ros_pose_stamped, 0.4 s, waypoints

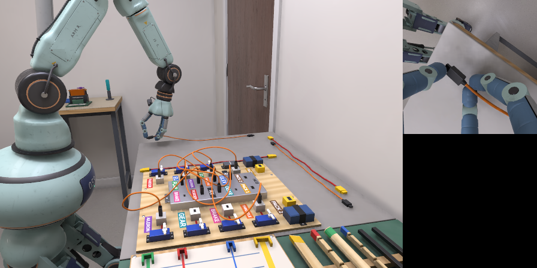R 280 182 37, -28 -2 -96, 96 4 -28, 20, tips 0 -38 146, 7 4 147, -8 4 147. Base. Camera 302 -831 367, 15 94 -31, 98 -17 -4
pose: {position: {x: 0.2804, y: 0.1820, z: 0.0371}, orientation: {x: -0.686, y: -0.714, z: 0.106, w: 0.094}}
gripper: {position: 0.0204}
thumb: {thumb_x: 0.0000, thumb_y: -0.0380, thumb_z: 0.1464}
index: {index_x: 0.0069, index_y: 0.0039, index_z: 0.1466}
middle: {middle_x: -0.0076, middle_y: 0.0043, middle_z: 0.1468}
base: {forward: 0.0000, left: 0.0000, turn_left: 0.000}

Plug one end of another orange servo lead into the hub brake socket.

pose: {position: {x: 0.2829, y: 0.1831, z: 0.0493}, orientation: {x: -0.657, y: -0.712, z: 0.182, w: 0.170}}
gripper: {position: 0.0194}
thumb: {thumb_x: 0.0000, thumb_y: -0.0382, thumb_z: 0.1464}
index: {index_x: 0.0055, index_y: 0.0037, index_z: 0.1456}
middle: {middle_x: -0.0065, middle_y: 0.0046, middle_z: 0.1465}
base: {forward: 0.0002, left: 0.0000, turn_left: 0.000}
